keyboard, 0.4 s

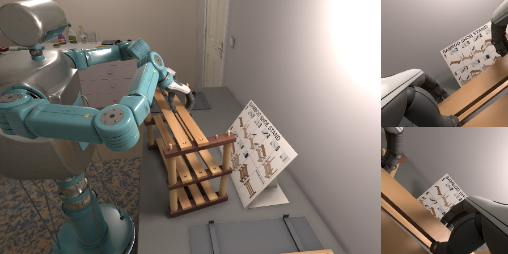R -38 430 777, 0 100 0, 94 0 34, 31, tips 15 25 124, 22 70 125, 4 71 125. L -95 429 938, 7 99 -16, -94 1 -34, 31, tips 15 -23 124, 21 -69 126, 4 -70 125. Base. Camera 767, 0 55 83, 100 0 0

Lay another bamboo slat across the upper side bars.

R> d1 r5 x13 thumb -2 -30 11 index 1 20 6 middle 0 11 3 L> d1 r2 w1 x13 thumb -3 29 10 index 1 -21 7 middle 0 -10 3
